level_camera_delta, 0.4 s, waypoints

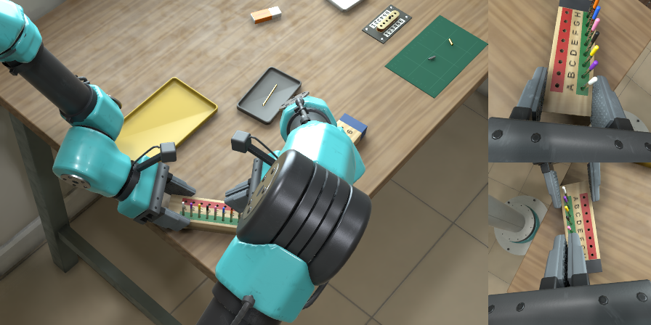R 45 1110 706, -70 71 8, 12 0 99, 3. L -49 1176 730, 82 57 -10, -12 1 -99, 50. Camera 2002, 4 82 58, 100 -5 0

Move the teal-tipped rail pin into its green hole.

R500512500500500500497 L500500500500500500490
